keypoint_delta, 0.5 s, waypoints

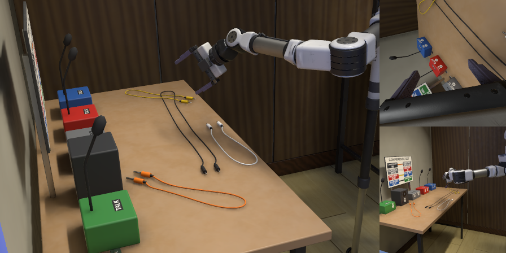R -30 515 1561, -73 59 35, 52 81 -28, 110. Base. Camera 703, -2 41 91, 100 5 0

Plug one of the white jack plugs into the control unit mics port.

R484524492536642406642513529 B500500500
